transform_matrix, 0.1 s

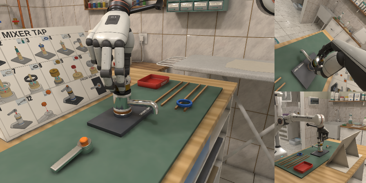R 603 358 124, -1 0 -100, -54 84 0, 47, tips 23 31 177, 35 100 178, 8 98 178, -15 61 79, -31 59 72. Camera 181 697 296, 68 -65 -35, -69 -72 -2
matrix: -0.841 -0.541 -0.005 0.603 -0.541 0.841 -0.004 0.358 0.007 -0.001 -1.000 0.124; gripper: 0.047; thumb: 0.023 0.031 0.177; index: 0.035 0.100 0.178; middle: 0.008 0.098 0.178; ring: -0.015 0.061 0.079; little: -0.031 0.059 0.072

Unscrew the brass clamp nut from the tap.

matrix: -0.905 -0.426 -0.007 0.602 -0.426 0.905 -0.005 0.358 0.008 -0.001 -1.000 0.123; gripper: 0.055; thumb: 0.022 0.028 0.177; index: 0.034 0.104 0.178; middle: 0.009 0.104 0.178; ring: -0.015 0.059 0.084; little: -0.030 0.055 0.077
